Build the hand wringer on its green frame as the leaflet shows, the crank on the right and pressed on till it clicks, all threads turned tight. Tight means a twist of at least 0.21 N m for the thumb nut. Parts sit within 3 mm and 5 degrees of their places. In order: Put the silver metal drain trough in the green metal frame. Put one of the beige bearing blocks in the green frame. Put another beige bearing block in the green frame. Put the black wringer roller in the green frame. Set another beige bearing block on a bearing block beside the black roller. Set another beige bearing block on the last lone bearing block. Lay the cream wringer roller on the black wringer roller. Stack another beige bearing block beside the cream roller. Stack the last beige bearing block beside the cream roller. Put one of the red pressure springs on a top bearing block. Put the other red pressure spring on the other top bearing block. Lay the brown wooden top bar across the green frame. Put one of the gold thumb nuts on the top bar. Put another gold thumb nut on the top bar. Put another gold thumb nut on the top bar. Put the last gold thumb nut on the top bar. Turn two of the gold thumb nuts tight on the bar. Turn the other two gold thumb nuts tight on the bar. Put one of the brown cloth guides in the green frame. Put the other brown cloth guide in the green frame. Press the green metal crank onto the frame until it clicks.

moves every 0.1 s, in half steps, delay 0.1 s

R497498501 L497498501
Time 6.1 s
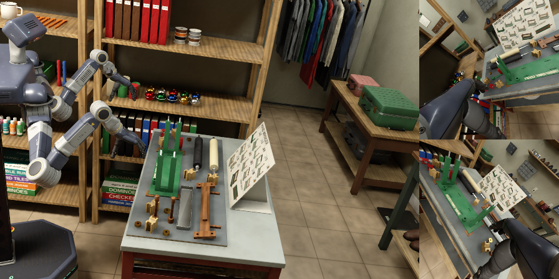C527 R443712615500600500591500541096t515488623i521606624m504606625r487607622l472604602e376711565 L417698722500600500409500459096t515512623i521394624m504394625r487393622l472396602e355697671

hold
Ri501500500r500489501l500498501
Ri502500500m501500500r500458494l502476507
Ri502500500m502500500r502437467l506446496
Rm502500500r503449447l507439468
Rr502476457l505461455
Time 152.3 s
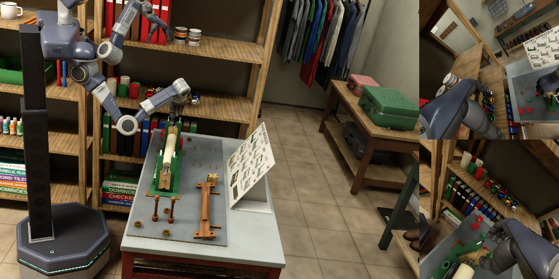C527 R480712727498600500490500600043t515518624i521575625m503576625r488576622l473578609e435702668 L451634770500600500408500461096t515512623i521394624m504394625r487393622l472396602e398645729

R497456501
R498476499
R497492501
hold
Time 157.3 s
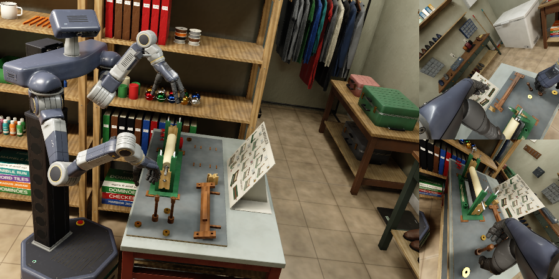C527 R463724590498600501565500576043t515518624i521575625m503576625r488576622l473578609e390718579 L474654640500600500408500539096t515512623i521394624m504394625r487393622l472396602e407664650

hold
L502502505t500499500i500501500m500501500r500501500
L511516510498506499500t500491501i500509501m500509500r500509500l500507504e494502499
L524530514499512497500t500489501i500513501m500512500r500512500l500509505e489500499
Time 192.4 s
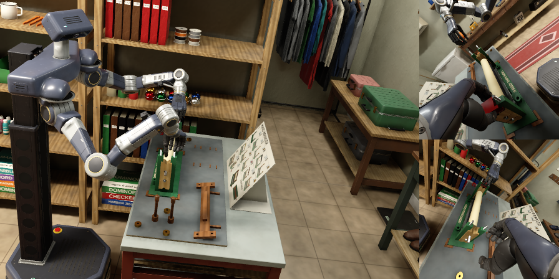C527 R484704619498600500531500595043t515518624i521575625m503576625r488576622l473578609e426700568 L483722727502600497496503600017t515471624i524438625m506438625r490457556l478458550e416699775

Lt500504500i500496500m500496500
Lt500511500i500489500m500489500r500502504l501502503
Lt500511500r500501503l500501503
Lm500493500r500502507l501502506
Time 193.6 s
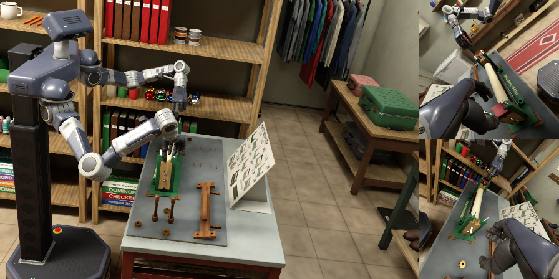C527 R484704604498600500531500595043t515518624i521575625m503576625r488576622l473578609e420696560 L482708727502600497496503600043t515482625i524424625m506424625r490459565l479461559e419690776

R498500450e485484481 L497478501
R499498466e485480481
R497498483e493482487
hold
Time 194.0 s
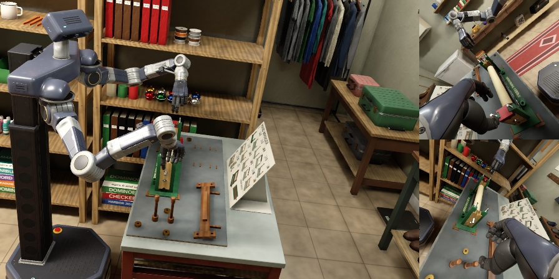C527 R484704594498600501531500595043t515518624i521575625m503576625r488576622l473578609e417692556 L482704727502600497496503600043t515482625i524424625m506424625r490459566l479461559e420688776

hold
hold
R498494499 L498494499
R498482499e504484502 L498482499e503482499
R497466501e504468502 L497466501e503466499
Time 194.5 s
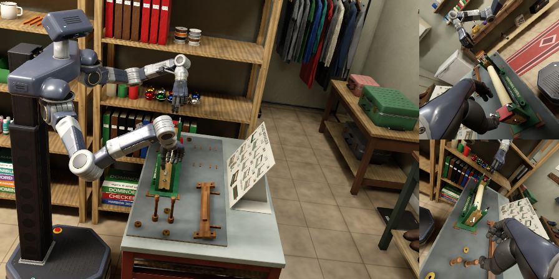C527 R484702594498600500531500595043t515518624i521575625m503576625r488576622l473578609e417691556 L483702727502600497496503600043t515482625i524424625m506424625r490459566l479461559e420687776

R497454501e504458502 L497454501e504458497
R496452500e504456502 L496452500e504458497
R497454501e504456502 L497454501e504458497
R497458501e504458502 L497458501e504458497
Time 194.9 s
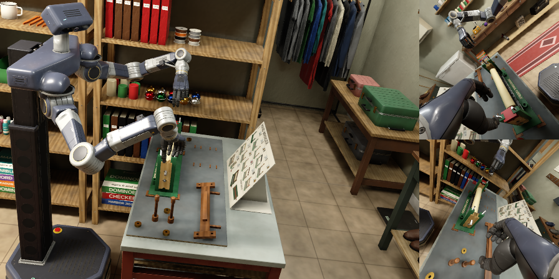C527 R484693594498600500531500595043t515518624i521575625m503576625r488576622l473578609e417681556 L482693727502600497496503600043t515482625i524424625m506424625r490459566l479461559e420677776

R497460501e502460501 L498460499e503458499
R498464499e502462501 L498464499e503462499
R498472499e501468503 L497472501e501470498
R497486501e499480502 L497486501e499480497
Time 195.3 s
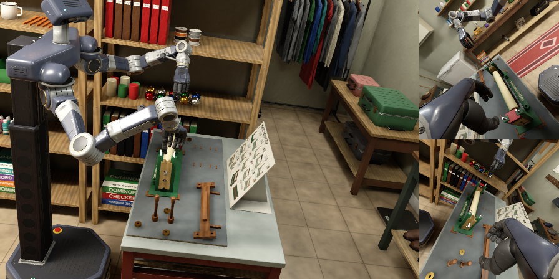C527 R484684594498600500531500595043t515518624i521575625m503576625r488576622l473578609e417673556 L482684727502600497496503600043t515482625i524424625m506424625r490459566l479461559e420669776

hold
hold
hold
hold
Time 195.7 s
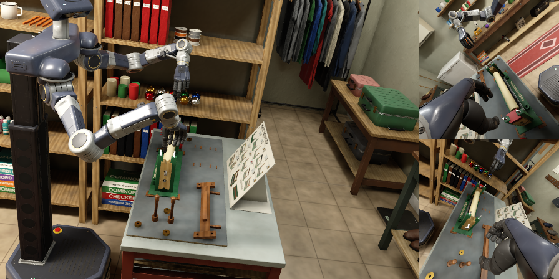C527 R484684594498600500531500595043t515518624i521575625m503576625r488576622l473578609e416672556 L483684727502600497496503600043t515482625i524424625m506424625r490459566l479461559e420668776

L496504504500490500500
L494514513500478500500
L491524522500466500500
L491532527500458500500
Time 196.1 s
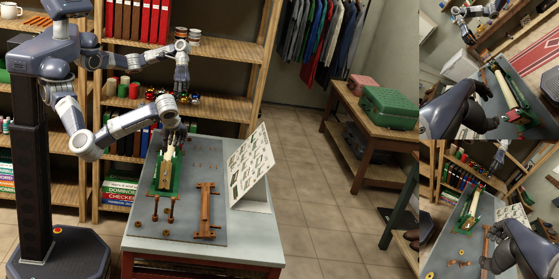C527 R484684594498600500531500595043t515518624i521575625m503576625r488576622l473578609e416672556 L482686729502600498485503599043t515482625i524424625m506424625r490459566l479461559e415672779

L489538530500452500500
L490540533500446500500e442536518
L489542535500444500500e439534514
L489542535500444500500e443536507
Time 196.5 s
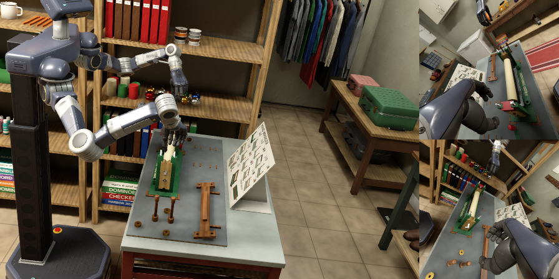C527 R484684594498600500531500595043t515518624i521575625m503576625r488576622l473578609e417672556 L480695736503600499448502586043t515482625i524424625m506424625r490459566l479461559e401681782

L490542533500444500500e448536501
L490542533502444501500e452534498
L490542533502444501500e454532495
L490542533500444500500
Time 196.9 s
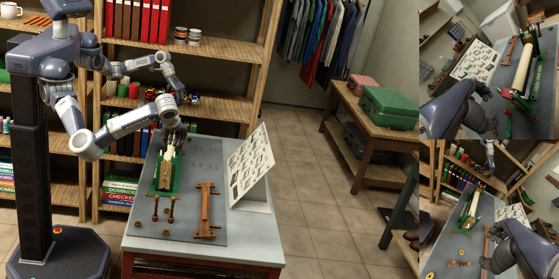C527 R484684594498600500531500595043t515518624i521575625m503576625r488576622l473578609e417672556 L479705744502600500417502555043t515482625i524424625m506424625r490459566l479461559e390688782

L489542535500444500500
L489542535500444500500
L490542533500444500500
L490542533502444501500
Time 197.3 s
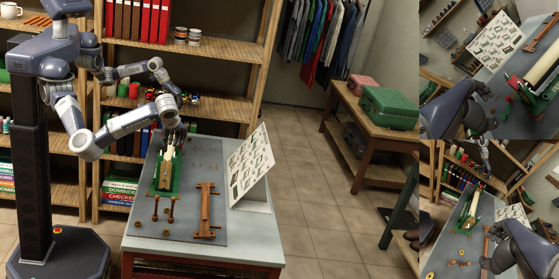C527 R484684594498600500531500595043t515518624i521575625m503576625r488576622l473578609e417672556 L476716753502600500400502509043t515482625i524424625m506424625r490459566l479461559e382697778

L489542535502444501500e486528479
L490542533500444500500e490528479
L489542535500444500500e496530473
L491542536502444501500e502528470
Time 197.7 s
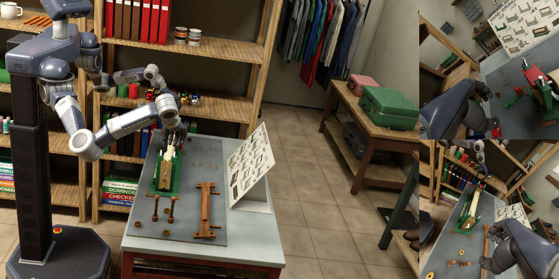C527 R484684594498600500531500595043t515518624i521575625m503576625r488576622l473578609e417672556 L475726761501600501406501466043t515482625i524424625m506424625r490459566l479461559e379704772

L491544536502444501500e505526471
L490544533500444500500e509524473
L490542533500444500500
L489542535500444500500
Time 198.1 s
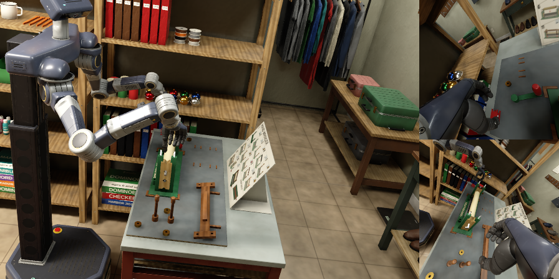C527 R484684594498600500531500595043t515518624i521575625m503576625r488576622l473578609e417672556 L473734767500600501425501434043t515482625i524424625m506424625r490459566l479461559e380710766

L489542535500444500500
L492542534500444500500e525508486
L492542534500444500500e530502490
L489540535500446500500e530502490
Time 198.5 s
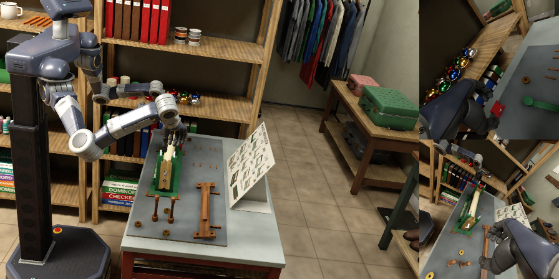C527 R484684594498600500531500595043t515518624i521575625m503576625r488576622l473578609e417672556 L471745776500600501466501406043t515482625i524424625m506424625r490459566l479461559e385712761

L490536529500452500500e530500490
L493530523500460500500
L495522520500472500500
L496514513500482500500
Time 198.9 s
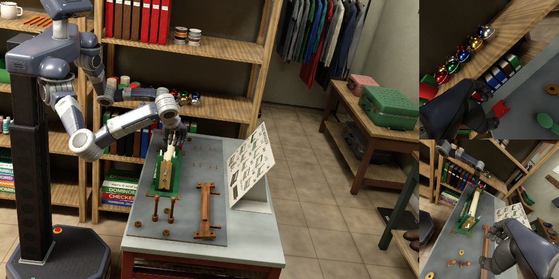C527 R484684594498600500531500595043t515518624i521575625m503576625r488576622l473578609e417672556 L470753782500600500496500400043t515482625i524424625m506424625r490459566l479461559e390712760

L496506507500490500500
L497500501
hold
hold
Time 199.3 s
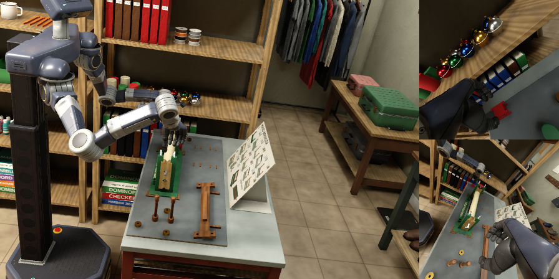C527 R484684594498600500531500595043t515518624i521575625m503576625r488576622l473578609e417672556 L470753782500600500500500400043t515482625i524424625m506424625r490459566l479461559e391712759

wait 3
L497514501
L497532501
L498542499
L498544499501500498500
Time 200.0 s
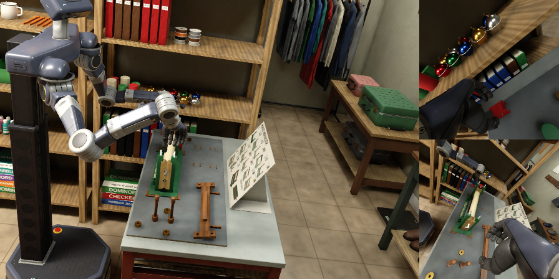C527 R484684594498600500531500595043t515518624i521575625m503576625r488576622l473578609e417672556 L469758783500600500500500400043t515482625i524424625m506424625r490459566l479461559e391713758

L500538500
L500526500t500495499i500504500m500504500e502500501
L498514499t500487499i500512500m500511500
Lm500511500
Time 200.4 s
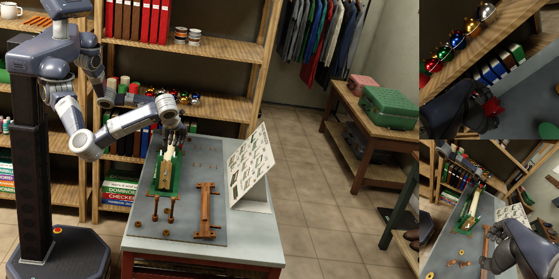C527 R484684594498600500531500595043t515518624i521575625m503576625r488576622l473578609e417672556 L470766783500600501500501400034t515477624i524428625m506428625r490459566l479461559e390714757

Lt500490500i500512500m500512500
Lt500496500i500502500m500504500
Lt501499499i499500499m500500499r500500499l500499500
Lt501491497i499503498m500502498r500500497l500499498
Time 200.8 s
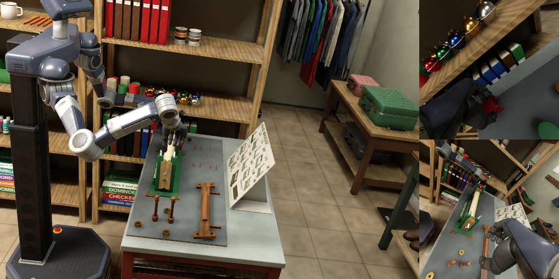C527 R484684594498600500531500595043t515518624i521575625m503576625r488576622l473578609e417672556 L470766782500600500500500400019t515470624i524436625m506437625r490459566l479461559e390714757

Lt502484494i498507497m500506496l501500497
L497494501t501486495i499507498r500500497l501499497
L497476501t501486495i499509498m500508497r500500497l501499498
L497456501t500492498i500506499m500505499l501499498
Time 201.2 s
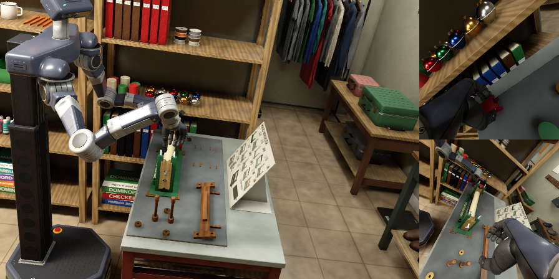C527 R484684594498600500531500595043t515518624i521575625m503576625r488576622l473578609e417672556 L470765783500600500500500400015t515467623i523437624m506437624r490459563l479460556e390714757

L498440499r500500497l500500498
L498428499t501490497m499506498l500500498
L500414500t501487496i498507498r500499497l500500498e514478525
L499404497500502500500t502485495m500507497r500499497l500499498e519474530
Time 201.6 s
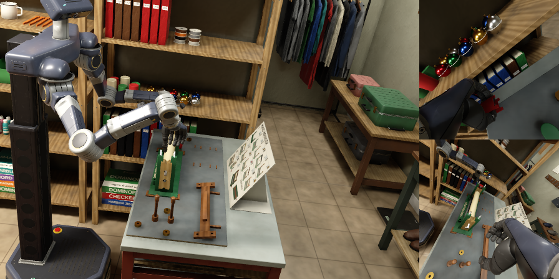C527 R484684594498600500531500595043t515518624i521575625m503576625r488576622l473578609e417672556 L470751782500600500500500400015t515468623i524438625m506438624r490459560l479460554e392711760

L494404486500510500500i498508498l500499498e514478525
L490414470499518502500t502484495m500508497r500499498e508484520
L487440451499530502500i499509497l500499499e496494509
L483466431500542500500e480506499
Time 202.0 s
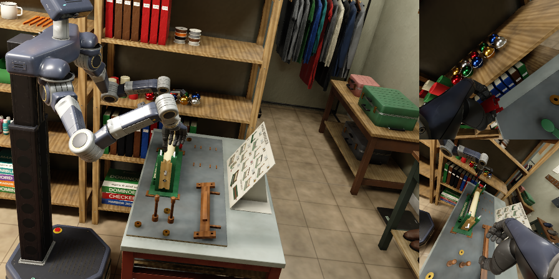C527 R484684594498600500531500595043t515518624i521575625m503576625r488576622l473578609e417672556 L469731778500600501490501401014t515467623i523438625m506438624r490458557l478459552e392708764

L479478418500550500500e471514492
L478484411500556500500e471514490
L477486408500558500500e473512491
L477486408499556502500e479508494
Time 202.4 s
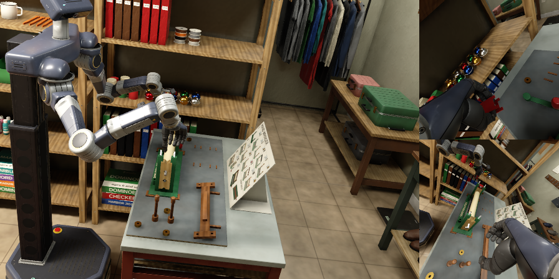C527 R484684594498600500531500595043t515518624i521575625m503576625r488576622l473578609e417672556 L464726756501600501447501415014t515468623i524438625m506438624r490458556l478458551e385711763

L480484407499556502500e486504497
L481484408498558499500e491502500
L483486409498558499500e499498502
L486484408499556502500e513494506
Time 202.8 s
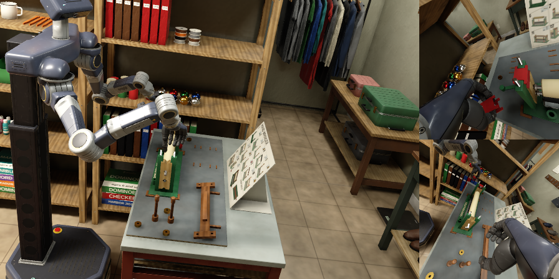C527 R484684594498600500531500595043t515518624i521575625m503576625r488576622l473578609e417672556 L460723738501600501419501442014t515468623i524438625m506438624r490458556l478458551e383712762

L490484408499556502500e526490506
L495486408500558500500e533490505
L501484409498558499500e544486506
L504484408498556499500e555482503
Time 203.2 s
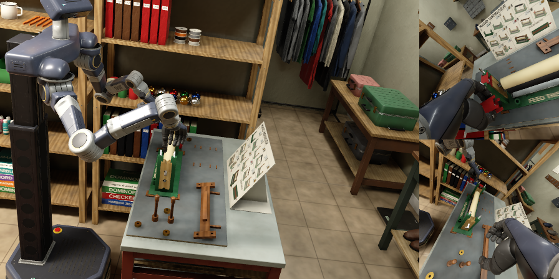C527 R484684594498600500531500595043t515518624i521575625m503576625r488576622l473578609e417672556 L459720717500600501401500483014t515468623i524438625m506438624r490458556l478458551e391709764

L508484408500556500500e561480499
L514484409499556502500e568476494
L519484409497558501500e572472491
L522484408498558499500e572468487
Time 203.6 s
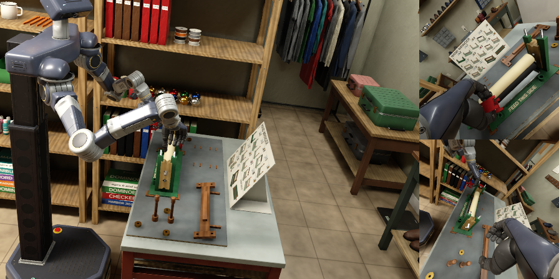C527 R484684594498600500531500595043t515518624i521575625m503576625r488576622l473578609e417672556 L461717696500600501404499527014t515468623i524438625m506438624r490458556l478458551e406704763

L526484408498556499500e575464480
L531484408498556499500e575462471
L535484408498556499500e574460463
L537484409498556499500
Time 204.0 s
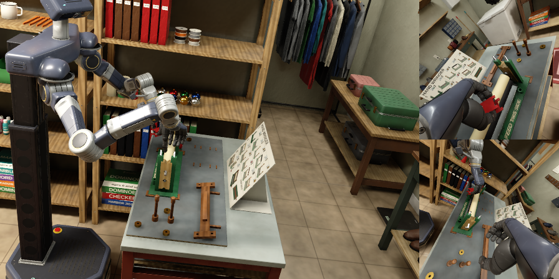C527 R484684594498600500531500595043t515518624i521575625m503576625r488576622l473578609e417672556 L468714675500600501425499566014t515468623i524438625m506438624r490458556l478458551e423695756

L539484410498556499500
L539482410497556501500
L537482413497554501500
L534484419498550499500
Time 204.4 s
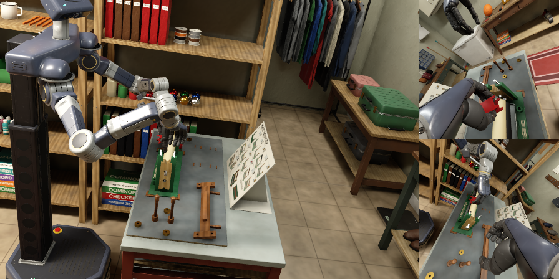C527 R484684593498600500531500595043t515518624i521575625m503576625r488576622l473578609e417672556 L476710654500600501460499592014t515468623i524438624m506438624r490458556l478458551e438685742

L529488434498542499500
L521496450498532499500
L513512471498520499500
L506526487498510499500e501502485
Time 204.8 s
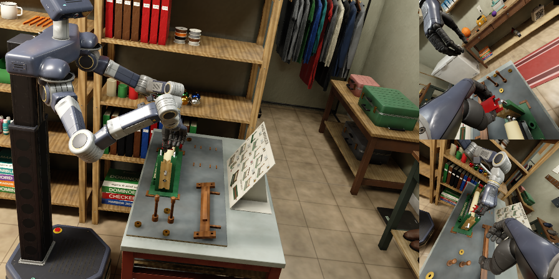C527 R484684593498600500531500595043t515518624i521575625m503576625r488576622l473578609e416672556 L482710640500600501490499600014t515468623i524438624m506438624r490458556l478458551e443680728

L501532498
L498532504
L498520504
R497498501
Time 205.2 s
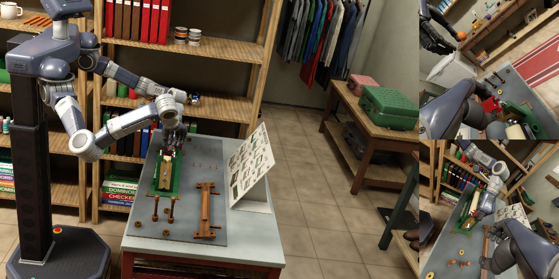C527 R484684594498600500531500595043t515518624i521575625m503576625r488576622l473578609e417672556 L483717639500600500492500600014t515468623i524438624m506438624r490458556l478458551e442683728

hold
hold
hold
hold
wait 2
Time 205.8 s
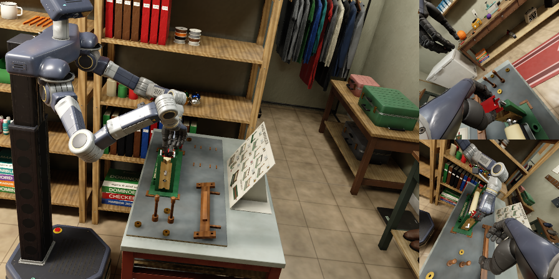C527 R484684593498600500531500595043t515518624i521575625m503576625r488576622l473578609e416672556 L483717639500600500492500600014t515468623i524438624m506438624r490458556l478458551e442683728

hold
L498498504
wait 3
L496498503498500499500
L496500504
L495502506497500496500
L496502504497502496500
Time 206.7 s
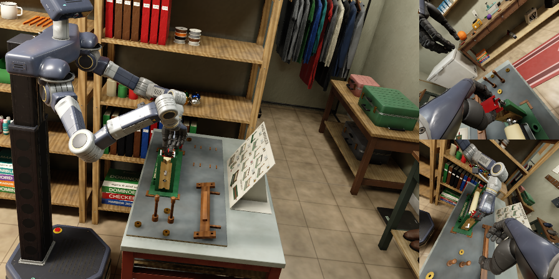C527 R484684593498600500531500595043t515518624i521575625m503576625r488576622l473578609e416672556 L483717640501600500492501600014t515468623i524438624m506438624r490458556l478458551e441684730

L496502504497502496500
L496504504
L496506503
L498506504498500499500
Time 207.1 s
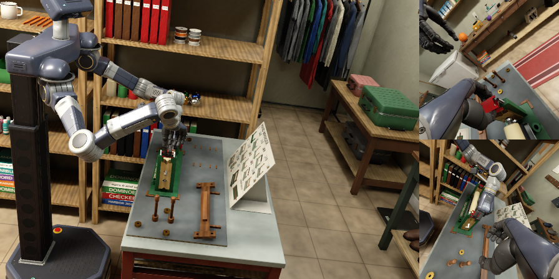C527 R484684593498600500531500595043t515518624i521575625m503576625r488576622l473578609e416672556 L482718640503600498492502600014t515468623i524438624m506438624r490458556l478458551e441685730

L498506504
hold
L497498501
hold
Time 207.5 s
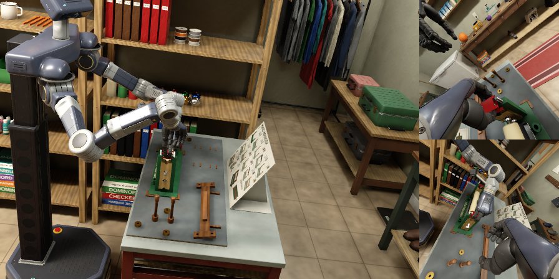C527 R484684593498600500531500595043t515518624i521575625m503576625r488576622l473578609e416672556 L482719640503600497492503600014t515468623i524438624m506438624r490458556l478458551e440686731

hold
Rt500499501i500501501
Rt500493502i500509502m501505501r500494498l500498500
Rt500483502i501516502m501515502r500480487l502484497
Rt500475499i502524499m502524501r502464464l505468484
Rt500478497i502521497m502524499r502471455l506464462
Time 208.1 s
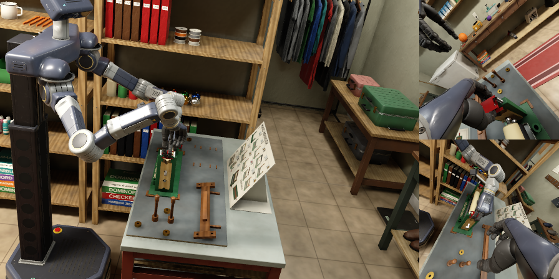C527 R484684593498600500531500595075t515501626i522592627m505590627r488553607l475560604e416672556 L482719640503600497492503600014t515468623i524438624m506438624r490458556l478458551e440686731

Rt500486497m502516498r502486463l503479458
Rl501493472
hold
Rr500501495l501500495
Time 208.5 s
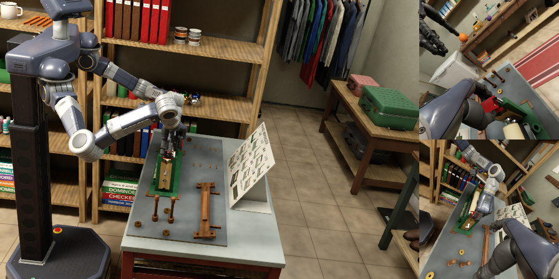C527 R484684593498600500531500595096t515488623i523605624m506606625r490539570l478538564e416672556 L482719640503600497492503600014t515468623i524438624m506438624r490458556l478458551e440686731

hold
Rr500500498l501500498 L498500504
Rr500500499l500500499 L498506504
L497512501
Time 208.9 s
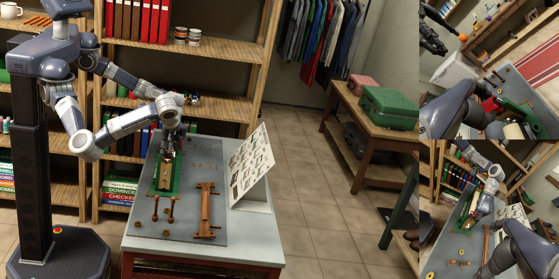C527 R484684593498600500531500595096t515487623i523605624m506606625r490540567l479539560e416672556 L482720640503600497493503600014t515468623i524438624m506438624r490458556l478458551e440686731

L497512501
L497510501t501491498i499505499m500504499
Lt500499500i500501500m500501500
Lt500501500i500499500m500499500
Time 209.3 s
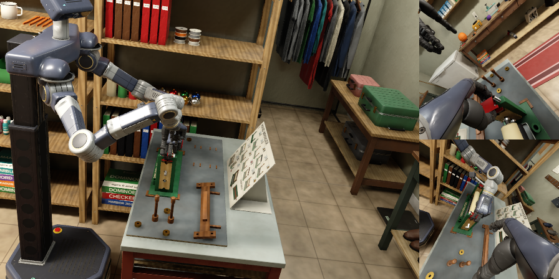C527 R484684593498600500531500595096t515488623i523605624m506606625r490540566l479539560e417672556 L482722640503600497492503600015t515469624i524438625m506438625r490458556l478458551e439687730

Lt500502500i500498500m500497500
Lt500503500i500496500m500496500
L498498504t500507500i500492500m500492500r500501502l500501501
Lt501511500i500491500m500491500r500501504l501502503
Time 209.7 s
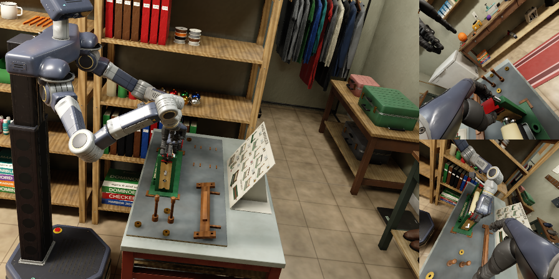C527 R484684593498600500531500595096t515488623i523605624m506606625r490540566l479539560e416672556 L482722640503600497492503600028t514475624i524431625m506431625r490459557l478459552e439687730

Lt501511500m500493500l501502506
Lt501505500r500501506l500500504
Ll500501502
R502506505500504500500t500507501i500489501m500492500 L496488503i499499500r500500504l500500502
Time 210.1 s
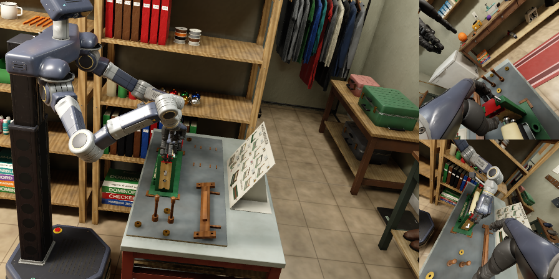C527 R484684593498600501531500595096t515488623i523605624m506606625r490540566l479539560e417672556 L482722640503600497492503600040t515482624i524427625m506426625r490460564l478460556e439687730

R513522509502512501500t500512501i500484501m500488500 L496470503r500500502
R526544515504524500500t500512501m500488500 L496452504r500500502l500500502
R541564521505534498500t500512500i500488500m500488500 L496440509500498500500e515468505
R552580526505542498500t500511500i500495500m500488500 L495444522498494499500
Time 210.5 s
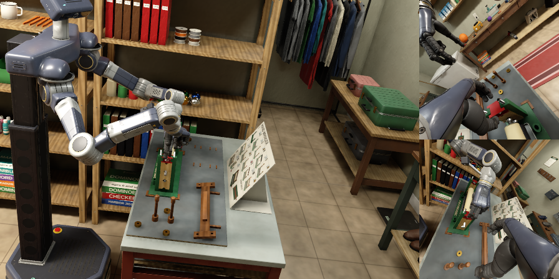C527 R490693596498600504547498588074t515501624i523588625m506592625r490540566l479539560e416679558 L482713641503600497492503600040t515481624i523426625m506426625r490460566l478460559e441683731

R556590531507548499500t500505500i500495500m500495500 L495462545494486499500l501500501
R560596532508550497500t500506500i500497500m500495500 L493478572489474499500
R563598534507552495500t500503500i500498500m500499500e493552532 L492486597483466498500
R563600534505554494500t500509500i500496500m500495500r500501498l500501498e494548535 L489490611482460495500
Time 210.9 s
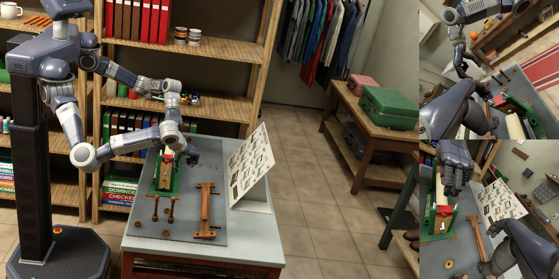C527 R504715603501600510576493565059t515510624i523583625m506584625r490540566l479539560e414691564 L481707655506599490474511596040t515481624i523426625m506426625r490460566l479460559e434688746

R562600533505554494500t500501500i500499500m500499500r500501500l500501500e499546542 L487490619483456494500
R561600531506552492500t500508500i500496500m500495500r500500499l500500499e505542547 L488490622481456493500
R561598531504552491500t500498500i500501500m500501500r500500501l500499501 L488492622482456491500
R559594530504550491500m500501500 L489494620485456490500e388556531
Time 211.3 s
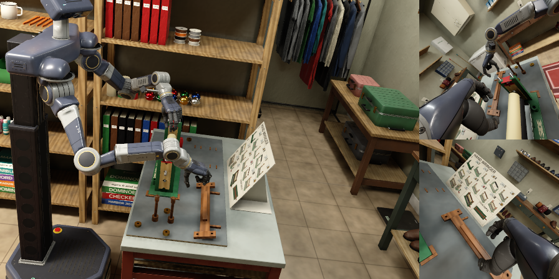C527 R519737610510599512595487529050t515515624i523580625m506580625r490540565l478539559e415700574 L479704682517596479445527579040t515481624i523426625m506426625r490460566l479460559e410702760

R552582526504544493500m500502500 L489494620486456488500e388552513
R539564520501534494500 L487492619487456487500e389552489
R528544516501524494500 L488492617487456487500e395548468
R515526510500516496500 L489492615489458486500
